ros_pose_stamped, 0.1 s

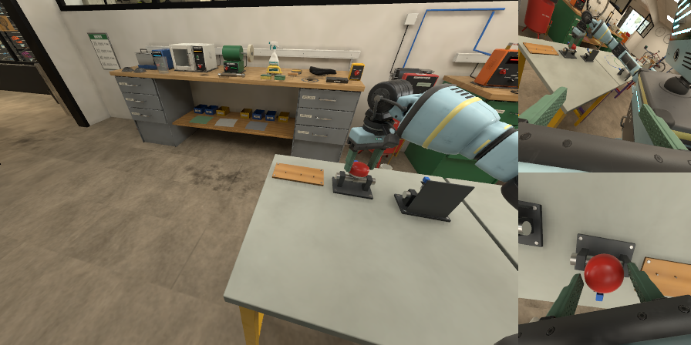R 618 -405 92, 0 1 -100, 3 100 1, 67. L 341 233 314, 5 -97 -24, -91 -14 38, 110. Base. Camera 213 -16 431, 78 -14 -61, -18 -98 0
right_pose: {position: {x: 0.6181, y: -0.4051, z: 0.0923}, orientation: {x: 0.017, y: 1.000, z: 0.007, w: 0.001}}
right_gripper: {position: 0.0675}
left_pose: {position: {x: 0.3406, y: 0.2330, z: 0.3144}, orientation: {x: 0.668, y: -0.414, z: 0.353, w: 0.507}}
left_gripper: {position: 0.1100}
base: {forward: 0.0000, left: 0.0000, turn_left: 0.000}

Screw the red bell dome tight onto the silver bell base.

right_pose: {position: {x: 0.6183, y: -0.4050, z: 0.0924}, orientation: {x: 0.014, y: 1.000, z: 0.007, w: 0.002}}
left_pose: {position: {x: 0.3406, y: 0.2331, z: 0.3145}, orientation: {x: 0.668, y: -0.414, z: 0.353, w: 0.507}}
base: {forward: 0.0001, left: 0.0002, turn_left: 0.000}
